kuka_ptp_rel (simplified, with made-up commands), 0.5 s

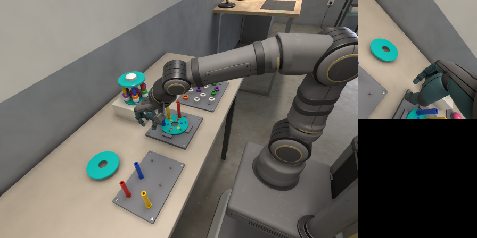R joints 2 -7 22 111 -17 41 31, 461 129 126, 2 -1 -100, 100 -1 2, 14, tips 13 20 105, 13 58 106, 6 37 61. Torso joints 435. Base. Camera 163 454 545, 36 -63 -68, -90 -44 -7

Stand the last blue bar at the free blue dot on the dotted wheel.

PTP_REL {A1 -7.15, A2 9.16, A3 9.27, A4 -5.94, A5 -14.83, A6 6.40, A7 22.27}
GRIP(14.6)
SET_middle({middle_x 0.0, middle_y 0.0, middle_z 1.4})
